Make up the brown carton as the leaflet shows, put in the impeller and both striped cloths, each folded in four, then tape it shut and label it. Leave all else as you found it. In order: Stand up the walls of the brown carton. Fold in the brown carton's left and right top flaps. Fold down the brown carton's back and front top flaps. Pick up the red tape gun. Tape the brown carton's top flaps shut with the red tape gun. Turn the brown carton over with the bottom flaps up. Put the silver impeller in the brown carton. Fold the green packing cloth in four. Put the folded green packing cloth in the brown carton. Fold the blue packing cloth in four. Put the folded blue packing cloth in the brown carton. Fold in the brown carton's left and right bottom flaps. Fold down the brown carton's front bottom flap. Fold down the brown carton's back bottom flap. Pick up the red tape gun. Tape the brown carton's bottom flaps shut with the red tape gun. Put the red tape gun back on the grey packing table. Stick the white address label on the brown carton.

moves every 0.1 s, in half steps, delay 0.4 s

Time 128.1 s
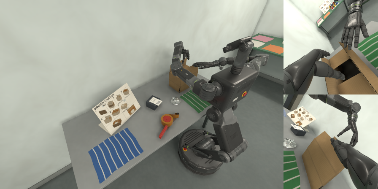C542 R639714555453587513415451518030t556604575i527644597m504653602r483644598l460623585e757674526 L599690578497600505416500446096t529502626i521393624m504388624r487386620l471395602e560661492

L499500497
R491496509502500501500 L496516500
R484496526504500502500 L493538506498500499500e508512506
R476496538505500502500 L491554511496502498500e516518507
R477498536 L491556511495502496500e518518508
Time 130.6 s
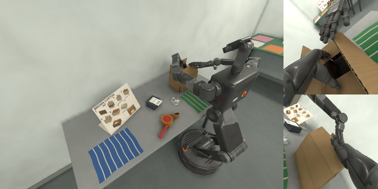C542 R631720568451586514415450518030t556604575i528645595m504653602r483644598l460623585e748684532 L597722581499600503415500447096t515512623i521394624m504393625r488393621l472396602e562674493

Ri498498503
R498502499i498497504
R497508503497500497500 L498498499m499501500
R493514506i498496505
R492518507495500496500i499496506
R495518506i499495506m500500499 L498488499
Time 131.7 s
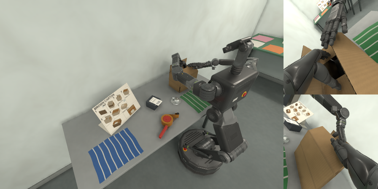C542 R630724571453588511414452519031t556604575i527646594m504654601r483644598l460623585e745686535 L597721581499600503415500447096t516512623i521394624m503394625r488393621l472396602e563674493

R499506497i500495505m500499502l500499501 L498440499
R495512496497500497500i500495505m500499501 L496446500502500501500
R494516493495500496500 L492456499504500502500
R493518492i499494506m500498502 L492458499
R492520490496500494500m501498503 L493460497504500502500
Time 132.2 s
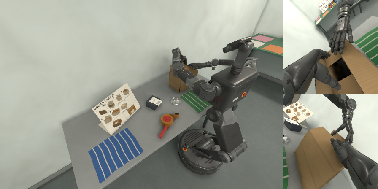C542 R630725571453588511414452520031t556604575i527644596m504654601r483644598l460622585e745686535 L597706581499600503415500447096t515513623i521394624m504394625r488393621l472396602e563665494

R490522489i500494506 L495458498
R491520487496500494500m502498503 L495466498503500503500
R494520484496498494500i501494506m503499502 L496480498
R495520478494498493500m503499501
R495520476m503498502
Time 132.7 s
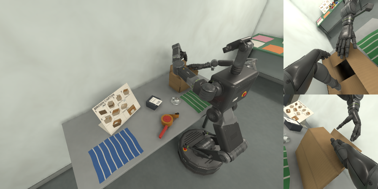C542 R629728570454588509414453521030t556604575i526643597m503655601r483644598l460623585e744687535 L595696582497600505415500447096t515513623i521394624m504394625r488393621l472396602e563659494

R494518475496498494500i501496505m503497502
R495516476496500494500m502498501
R497514477i500497503m502500499
R498514479498498495500
R497512481498498495500
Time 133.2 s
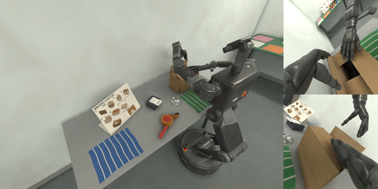C542 R628732567455589506413455523028t556604575i527641599m504653603r483644598l460623585e743689535 L595693582496600506415500447096t515513623i521394624m504394625r488393621l472396602e564657494

Ri500499501m502501497
Rm502501496
Ri499500500m501502495
Rm500503494
Ri500499501m499501499
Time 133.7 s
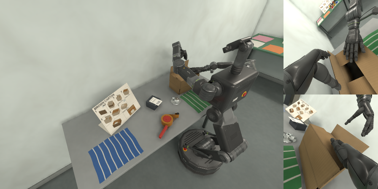C542 R627735563457590504412458524027t556604575i527640600m505651605r483644598l460623585e743690535 L595693582496600506415500447096t515513623i521394624m504394625r488393621l472396602e564657494

Rm498501501
hold
Ri501498503
R496500500m500499501 L488498501505500502500
R493500506 L476496509515500507500
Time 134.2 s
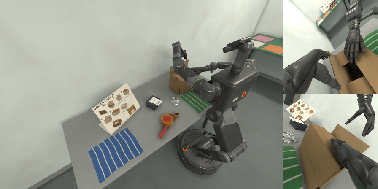C542 R627735563458591504412458523030t556604575i526644596m505654601r483644598l460623585e743690535 L595693582496600506415500447096t515513623i521394624m504394625r488393621l472396602e564657494

R490502508501498498500i501498503m501500500 L467496514521502512500
R487502509i500497504m500499500 L467496516522502514500
R487502509m500499500 L466496518524502515500
R488502512i499494506 L466496518525502513500e473498486
R491502511499498497500 L466496518525502513500e475496487
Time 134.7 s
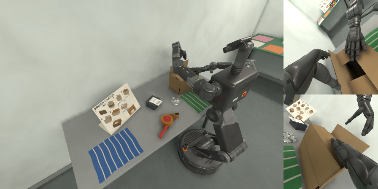C542 R627735564458591504412458523030t556604575i527645596m504654602r483644598l460623585e742691535 L592693584493599512415500447096t515513623i521394624m504394625r488393621l472396602e562657493

R489502510i498495504 L466496518523502512500
R488502512i498498502m500500501 L466498518522502514500
R488502512i498498502 L466498518522502514500
R490500513 L464498517525502513500
R489500510501498498500i498497504 L464498517525502513500
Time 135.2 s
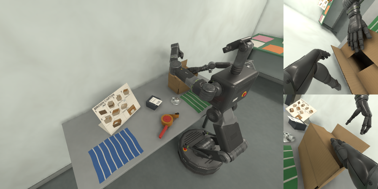C542 R624735567457590503412458522029t556604575i528643597m505653602r483644598l460623585e739692537 L584692589482593531414500449096t515513623i521394624m504394625r488393621l472396602e556657490

R490500507i497496504m500500499 L473510512517502510500
Ri498497504 L486528507
L495542502
R500500500i499497504m500501500 L497546501
L497544501
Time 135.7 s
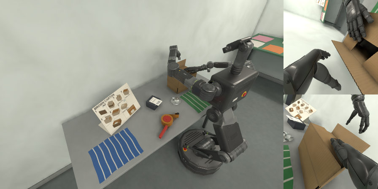C542 R622736570457590503412458521030t556604575i527644596m505653603r483644598l460623585e736693538 L575692595472583548413500450096t515513623i521394624m504394625r488393621l472396602e551659487

L497544501
L498532499
hold
hold
L499498497
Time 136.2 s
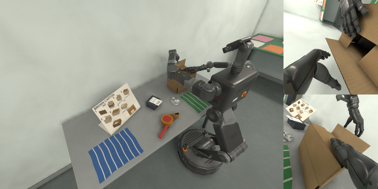C542 R621736570457590503412458521030t556604575i527644596m505654602r483644598l460623585e736694539 L574702596472582549413500450096t515513623i521394624m504394625r488393621l472396602e550664487

hold
R499502497i498496503
R499506497 L501500494
R499510497 L502500490
R500512500i499497504 L501502487
R501512498i499498503 L502500486e489494491
Ri499497504 L506500481e485492489
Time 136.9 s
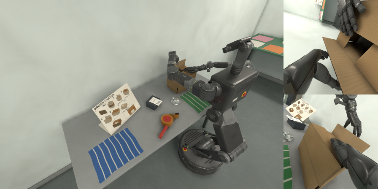C542 R621736570457590503412458520030t556604575i527644597m505654602r483644598l460623585e736694539 L573705597472582549413500450096t515513623i521394624m504394625r488393621l472396602e550667487

Ri499495506m500500499 L511500474e481492485
L513502471e479496484
Ri499494506m499500500r499499501 L513502471i501500500e481496485
L515506472e482496486
Ri498495505m500500501 L515508472i502500500
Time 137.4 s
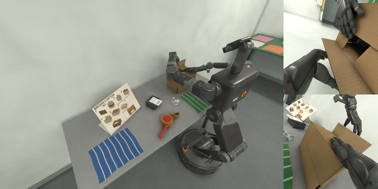C542 R621738570457590503412458520031t556604575i527645595m505654602r483645597l460623585e735694538 L574706594472582549413500450096t515513623i521394624m504394625r488393621l472396602e548666485

Ri497496505r500499501 L515510472
Rr500499502 L515512472
Rm500500499 L514512473i503500500
Ri497496505m500501498r500500501 L513512475i503499500
Ri496496505m500500499 L510508483i503499500
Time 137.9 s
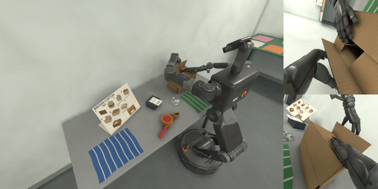C542 R621738570457590503412457520030t556604575i528643597m504654602r482645597l460623585e736694538 L578707588472582549414500450096t515512623i520395624m504394625r488393621l472396602e543665481

Rm500500501r500499501
Rr500497503
Ri496495505m500499501
Rm500501499r500499500
Rr500501499 Li503501500
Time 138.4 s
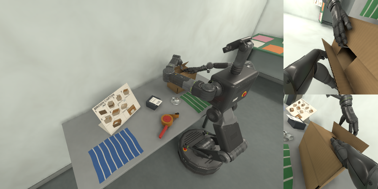C542 R621738570457590503412457520030t556604575i527643597m504654601r482645598l460623585e736694538 L581710583472582549414500450096t515513623i521394624m504394625r488393621l472396602e540665479

Ri497496504r500502498 L501502494498502499500
Ri497496504m500502497 L505504489495502498500
L508506486491502496500i502499500
Ri497496504 L509506484489502495500i501500500
R500500500 L508508486489502495500
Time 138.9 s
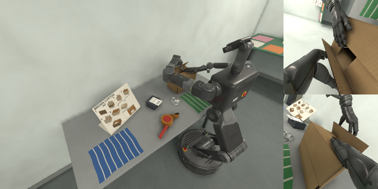C542 R621738570457590503412457520030t556604575i527643597m504654602r482644598l460623585e736694538 L581710583472582549414500450096t515512623i521394624m504394625r488393621l472396602e540665479

R500498500m500502497 L508510486489502495500i502501500
R499496502 L508514486487502494500i503502501
R499494502m500502497 L509516484487502494500
R501494494499504497500m500502497 L508516486488502497500i505504501
R502494481499506497500m500502497 L504514491
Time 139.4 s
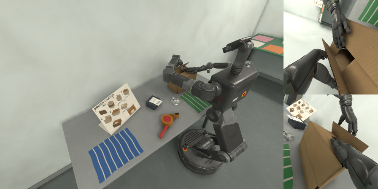C542 R621738570457590503412457520030t556604575i527643597m504654602r482645597l460623585e736694538 L582711581475587543414500450096t515513623i520396624m504394625r488393621l472396602e540666479

R502496470499508497500m500502498 Li505506502
R502496466501510498500i500499501e511496494 L500506496497502501500i503507502
R500498465501510498500i501499501m500502497 Li502507502
R500498465501508498500i502500501m500502497 L500502496
R502498466499508497500i502500500
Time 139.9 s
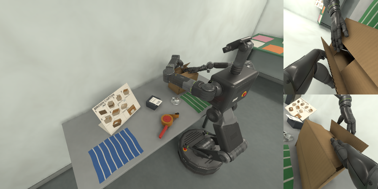C542 R622737569458591503412458522028t556604574i524641600m504652604r482645597l460623585e736694538 L583713579479591537414501450096t515513623i521398625m504394625r488393621l472396602e541667480

R501496468501508498500t499501500i503501499m500502497
R501496468501508498500t500501500 L499500497500500500500i499496499
R500496467500508500500 Li498490498
R499498473500506500500t501500500i503500500m500502498 Li498490498
R498500484t501500500 L499500497500500500500t501499500i498493498
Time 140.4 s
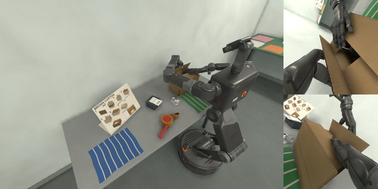C542 R622736562459591506414459529028t556604574i524642599m504652604r482645597l460623585e739695536 L583714579480591535413500450096t515513623i524406627m504394625r488393621l472396602e541668480

Rm500503496
R500500496501500498500t501499500m500503496
hold
Rt499500500i501498502
hold
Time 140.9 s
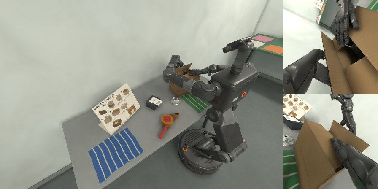C542 R623736556459591509416459534030t557604574i527644596m504653603r482645597l460623585e740699532 L583714578480591535413500450096t515512623i521395625m504394625r488393621l472396602e542668480

hold
Rt499500501i501498502
Ri501498503
Lt499501499
Rt498501501
Lt500500499
Rt499501500 Lt500499500
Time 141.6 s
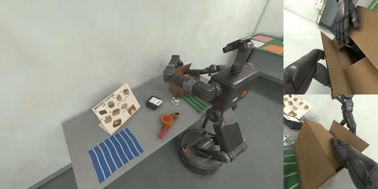C542 R623736556459591509416459535030t556604574i527643596m504654601r482645597l460623585e740699532 L583714578480592535413500450096t516512623i521394624m504394625r488393621l472396602e542668480

Rt501500500 Lt501498501
Ri501499502 Lt501497501
Lt501497501
Ri500498502
Rt499500500i500497503
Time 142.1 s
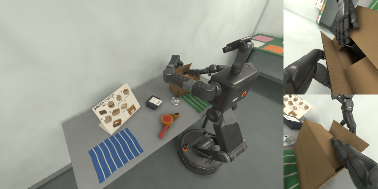C542 R623736556459591509416459534030t555604575i527644597m504654601r482645597l460623585e740699532 L583714578480591535413500450096t515511622i521394624m504394625r488393621l472396602e542668480

hold
Ri500499501
hold
R499498497t499501500
hold
Rt500501500
Ri501499501
Rt499500500
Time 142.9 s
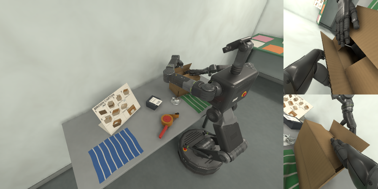C542 R623736556460591509415459534030t555604574i527643597m504655601r482645597l460623585e740699532 L583714578480592535413500450096t516508623i521394624m504394625r488393621l472396602e542668480

hold
Rt501500500
Rt501500500
hold
hold
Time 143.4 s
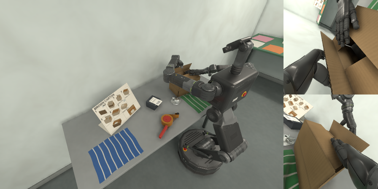C542 R623736556459591509415459534030t555604574i527643597m504655601r482645597l460623585e740699532 L583714578480592535413500450096t516508623i521394624m504394625r488393621l472396602e542668480

Rt501499500
Ri500499502
Rt499500500
Rt499500500
R498500499i500497503 L498498499
R497500507501498498500i500496504 L493490506505500502500
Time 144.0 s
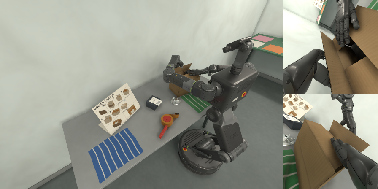C542 R623736556459591509416459534030t556604574i527644597m504655601r482645597l460623585e740699532 L583714578480592535413500450096t516508623i521394624m504394625r488393621l472396602e542668480

R494500517501496498500 L489482515511500505500
R494500524501494498500i500499500 L486478522516500509500
R493500525500494500500t503499500i499501499 L485478524516500509500t499503500e502486501
R493500525500496500500 L485478524514500508500t499504500
R493500525500496500500i500501499 L486476522515500507500
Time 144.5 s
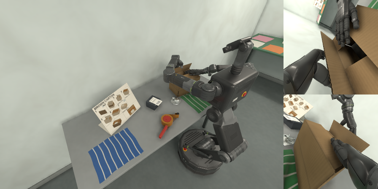C542 R622736557460591509415459533029t555604574i527642599m504655601r482645597l460623585e740699533 L583714579479591536413500450096t516508623i521394624m504394625r488393621l472396602e542668480

R491498525500496500500t500500502i500501499 L486476522515500507500
R492500527501496498500t499500502 L484478521516500509500
R491500531501496498500t495501502e485480519 L488478517514500508500
R492500533501494498500t495501502e482480520 L494480508514500508500
R491500535500494500500t495501502 L496480505513500506500
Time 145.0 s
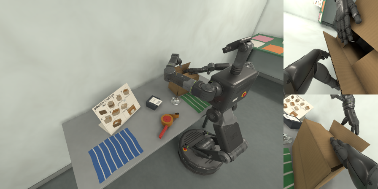C542 R621736563459591507414459530031t559603573i527643598m504655601r482645597l460623585e738696536 L579708586473584547413500450096t515512623i521394624m504394625r488393621l472396602e543665481

R490500533500494500500t495501502 L494480504515500507500
R490500533500494500500 L494478504514500508500
R492498533501494498500t495501502 L497480503512500508500
R496490518501496498500t494501502 L497486503
R501480503 L498494499
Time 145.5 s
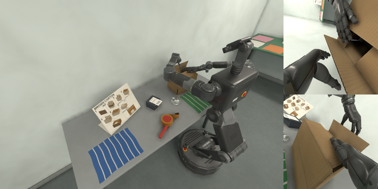C542 R619736571459591505413459526030t557604574i527644597m504655601r482645597l460623585e734692540 L577704590468576556413500450096t515512623i521394624m504394625r488393621l472396602e542664481

R504472491
R506470487
R505472485
R506472483t500500499i501499501
R506472481t501500498
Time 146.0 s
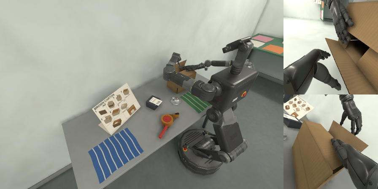C542 R618734576459591504412459522030t553604575i526644596m504655601r482645597l460623585e731692542 L576700591465571561413500450096t515512623i521394624m504394625r488393621l472396602e541662480

R508472482t503500498
R508472482t505499499i501499501
R507470484
R506468483
R506470487
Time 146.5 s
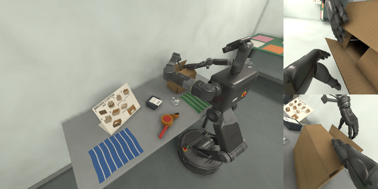C542 R620728573459591504412459523029t551605575i527644596m504655601r482645597l460623585e734689542 L576700591465571561413500450096t515512623i521394624m504394625r488393621l472396602e541662480

R502478490i499500500
hold
hold
hold
R501480492
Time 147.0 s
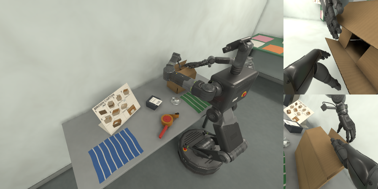C542 R622721570459591504412459522030t556604574i527643597m504655601r482645597l460623585e737686541 L576700591465571561413500450096t515512623i521394624m504394625r488393621l472396602e541662480

R502466486
R498470466497508497500
R490488445494516493500
R482496433494520493500
R481496430494520493500
R482498433494522493500
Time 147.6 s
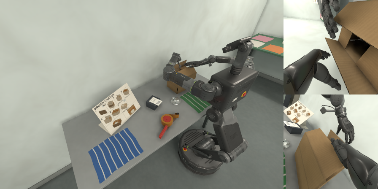C542 R622718569459591504412459522030t556604574i527643597m504655601r482645597l460623585e738684541 L576701591465571561413500450096t515512623i521394624m504394625r488393621l472396602e541662480

R482498433494522493500e466522511
R479498434494522493500
R479496434493522492500
R478498433493522492500
R480498438494520493500 L500500496
